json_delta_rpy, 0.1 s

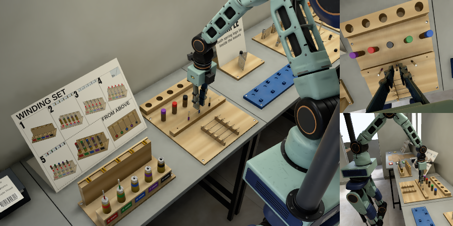R 517 1 78, 0 0 -100, 17 -98 0, 18. Base. Camera -303 677 1049, 60 -39 -70, -54 -84 1

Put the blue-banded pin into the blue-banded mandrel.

{"arm": {"grip": 0.01}}
